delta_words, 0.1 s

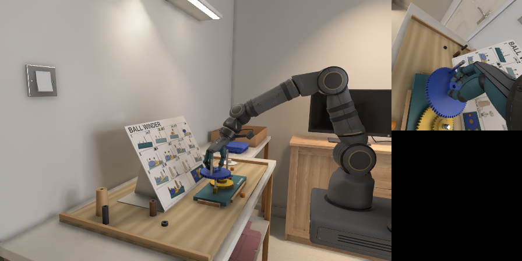R 74 271 880, 0 100 0, -90 0 -44, 15, tips 12 25 104, 21 53 105, 4 53 104. Base. Camera 391, 0 15 99, 100 -1 0

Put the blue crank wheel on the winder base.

R right 1 down 3 close 15t502519494i498491497m500492497 B500500500
